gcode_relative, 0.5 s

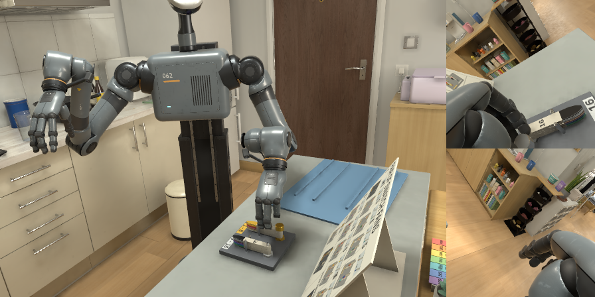R 480 -301 325, 0 1 -100, 100 0 0, 96, tips 17 -13 122, 29 106 123, 6 107 125, -18 107 121. L 537 253 92, 0 0 -100, -98 20 0, 16, tips 17 -29 123, 25 -62 125, 6 -62 124, -13 -42 57. Base. Camera 1338 241 596, -93 -10 -34, -8 99 -7

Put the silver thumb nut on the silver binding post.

T2 G91 G1 X31.9 Y-2.3 Z-15.8 A0.3 B-0.1 C2.1 S0.7
T2 M100 (thumb) 0.6 -1.4 -0.3
T2 M100 (index) -1.0 1.9 -0.5
T2 M100 (middle) 0.0 2.1 -0.8
